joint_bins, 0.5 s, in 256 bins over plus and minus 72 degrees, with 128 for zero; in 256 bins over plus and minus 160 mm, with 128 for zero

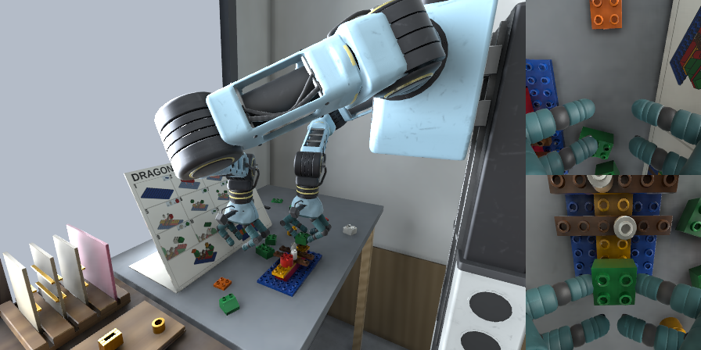R joints 70 14 -114 108 -119 70 -77, 281 4 46, 0 0 -100, 100 2 0, 26, tips 19 -20 109, 19 22 109, -19 11 104, -19 -11 104. L joints 62 41 -96 103 -117 72 69, 402 140 51, 0 0 -100, 100 2 0, 28, tips 19 22 109, 19 -22 109, -19 -21 108, -19 21 109. Torso joints 757. Base. Camera 11 646 421, 52 -81 -26, -84 -54 0

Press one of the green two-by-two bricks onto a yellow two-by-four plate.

126 127 126 124 126 126 127 24 128 128 128 128 128 128 128 128 128 128 128 128 128 128 128 128 128 128 128 63 128 128 128 128 128 128 128 128 128 128 128 128 128 128 128 128
